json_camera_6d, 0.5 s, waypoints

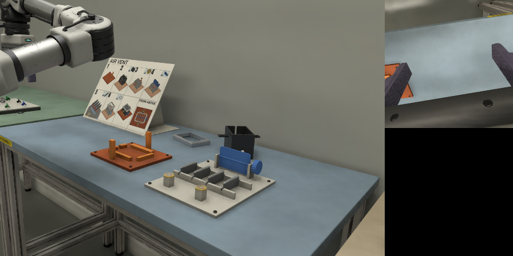R -515 -156 1002, -4 97 25, -81 -18 56, 110. Base. Camera 346, 4 -97 -25
{"arm": {"position": [-0.515, -0.156, 1.002], "rotation": [-0.583, 0.179, -0.792, -0.811, -0.178, 0.557], "gripper": 0.110}, "base": [0.000, 0.000, 0.000]}

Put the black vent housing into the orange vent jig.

{"arm": {"position": [-0.514, -0.155, 1.004], "rotation": [-0.583, 0.179, -0.792, -0.811, -0.178, 0.557], "gripper": 0.110}, "base": [0.106, -0.009, 0.001]}
